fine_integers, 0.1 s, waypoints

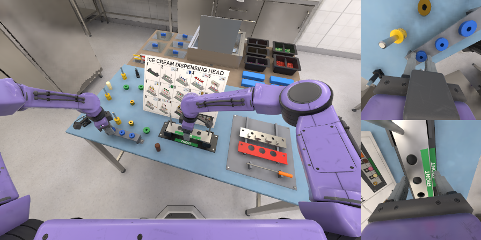R 506 -41 46, 0 0 -100, -95 30 0, 67. L 520 353 41, 3 -5 -100, -88 -47 0, 27. Base. Head 0 55. Camera 122 0 693, 58 0 -82, 0 -100 0
50556,-4129,4581,-18577,25331,23,6690,51987,35313,4134,26631,-16074,811,2669,0,0,0,8,9581

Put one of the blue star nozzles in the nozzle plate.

50579,-4125,6567,-18563,25376,-38,6690,51996,35341,6135,26728,-16007,791,1670,11,0,-12,13,9554
